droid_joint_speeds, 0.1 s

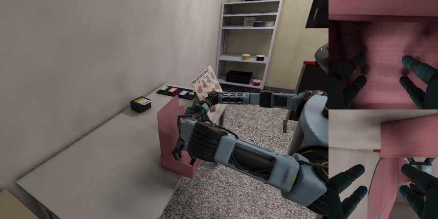R joints 58 48 -62 67 -35 61 2, 605 -173 934, 25 93 -27, -97 26 0, 52, tips 19 -34 131, 19 34 131, -19 34 131, -19 -33 131. L joints 104 13 -122 78 -69 66 63, 519 57 842, 0 0 -100, 99 11 0, 52, tips 18 34 131, 19 -34 131, -19 -34 131, -19 34 131. Torso joints 638. Base. Camera 201 662 1501, 51 -72 -48, -83 -56 -5

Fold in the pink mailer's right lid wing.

[-0.18, 0.23, -0.03, 0.71, -0.04, -0.45, 0.22, 0.53, 0.000, 0.000, 0.000, 0.000, 0.000, 0.000, 0.000, 0.000, 0.000, 0.000, 0.000, 0.000, -0.08, -0.05, -0.01, -0.07, -0.02, -0.03, -0.01, 0.53, 0.000, 0.000, 0.000, 0.000, 0.000, 0.000, 0.000, 0.000, 0.000, 0.000, 0.000, 0.000, -0.001, 0.000, 0.000, 0.00]
